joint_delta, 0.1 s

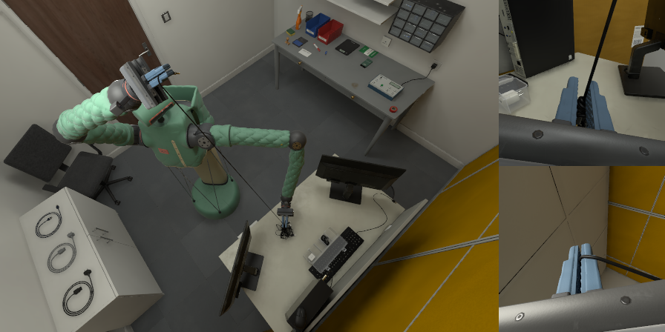R joints 147 -4 -78 60 9 -6 17, 459 441 1460, 15 84 53, 48 40 -78, 2. L joints 20 92 -87 100 91 66 -22, 487 744 147, 100 -5 -3, -5 -97 -23, 11. Torso joints 827. Camera 869 700 1815, -45 -13 -89, -8 99 -10

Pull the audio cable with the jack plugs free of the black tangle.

R503499498494499506499498 L499499499499501497499499
